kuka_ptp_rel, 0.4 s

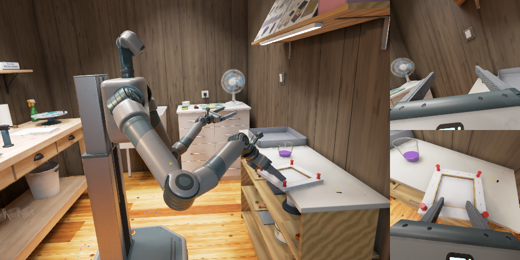R joints 36 46 -43 113 -149 66 38, 700 -260 823, 71 17 -69, 23 -97 0, 70. L joints 15 -1 36 112 21 -26 145, 662 562 975, 87 45 18, 48 -87 -14, 128. Torso joints 662. Base. Camera 288 -1220 1303, 6 97 -25, 100 -8 -5

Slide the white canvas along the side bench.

L: PTP_REL {A1 -1.89, A2 1.20, A3 -2.89, A4 0.51, A5 3.26, A6 0.40, A7 -1.18}
